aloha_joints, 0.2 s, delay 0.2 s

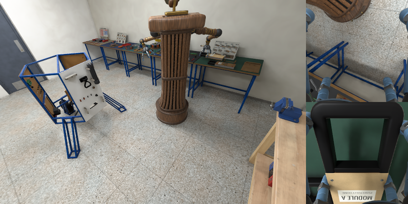R joints 81 79 -109 78 84 -68 84, 588 -707 909, 3 1 -100, 10 -99 -1, 181, tips 0 -106 179, 97 9 181, 9 95 182, -96 -8 181. L joints -30 80 109 115 -85 -99 -167, 465 352 986, -24 -34 -91, -22 93 -29, 195, tips 0 110 179, 110 0 179, 0 -110 179, -110 0 179. Torso joints 461. Base. Camera -1846 306 1759, 79 1 -61, -3 -100 -7
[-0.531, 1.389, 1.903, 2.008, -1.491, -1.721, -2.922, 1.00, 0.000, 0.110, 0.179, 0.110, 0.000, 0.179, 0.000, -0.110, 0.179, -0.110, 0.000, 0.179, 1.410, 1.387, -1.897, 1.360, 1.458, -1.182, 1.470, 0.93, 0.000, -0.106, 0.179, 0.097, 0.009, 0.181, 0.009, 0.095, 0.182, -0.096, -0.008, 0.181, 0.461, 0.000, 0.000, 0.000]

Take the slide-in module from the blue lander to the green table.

[-0.530, 1.387, 1.905, 2.007, -1.489, -1.720, -2.923, 1.00, 0.000, 0.110, 0.179, 0.110, 0.000, 0.179, 0.000, -0.110, 0.179, -0.110, 0.000, 0.179, 1.357, 1.329, -1.928, 1.261, 1.402, -1.135, 1.460, 0.85, 0.004, -0.078, 0.184, 0.062, -0.023, 0.182, -0.023, 0.059, 0.182, -0.059, 0.023, 0.181, 0.462, 0.000, 0.000, 0.000]
